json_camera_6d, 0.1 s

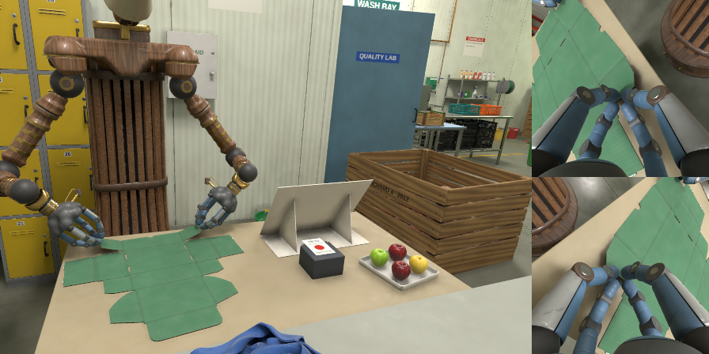R -617 223 1316, 59 63 51, 44 29 -85, 13, tips 0 -16 179, 15 0 178, 0 16 179, -16 0 178. L -262 191 1488, -66 74 -9, -44 -29 85, 13, tips 0 16 179, 16 0 179, 0 -16 179, -16 0 178. Base. Camera 682, 5 -95 -29
{"right": {"position": [-0.617, 0.223, 1.316], "rotation": [0.683, -0.722, 0.107, 0.436, 0.286, -0.853], "gripper": 0.013, "thumb": [0.000, -0.016, 0.179], "index": [0.015, 0.000, 0.178], "middle": [0.000, 0.016, 0.179], "ring": [-0.016, 0.000, 0.178]}, "left": {"position": [-0.262, 0.191, 1.488], "rotation": [-0.608, -0.603, -0.516, -0.438, -0.287, 0.852], "gripper": 0.013, "thumb": [0.000, 0.016, 0.179], "index": [0.016, 0.000, 0.179], "middle": [0.000, -0.016, 0.179], "ring": [-0.016, 0.000, 0.178]}, "base": [0.000, 0.000, 0.000]}

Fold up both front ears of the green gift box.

{"right": {"position": [-0.616, 0.227, 1.317], "rotation": [0.683, -0.722, 0.107, 0.437, 0.287, -0.853], "gripper": 0.013, "thumb": [0.000, -0.016, 0.179], "index": [0.016, 0.000, 0.178], "middle": [0.000, 0.016, 0.179], "ring": [-0.015, 0.000, 0.179]}, "left": {"position": [-0.263, 0.195, 1.488], "rotation": [-0.608, -0.603, -0.516, -0.438, -0.288, 0.852], "gripper": 0.012, "thumb": [0.000, 0.016, 0.179], "index": [0.017, 0.000, 0.178], "middle": [0.000, -0.016, 0.179], "ring": [-0.016, 0.000, 0.178]}, "base": [0.000, 0.000, 0.000]}
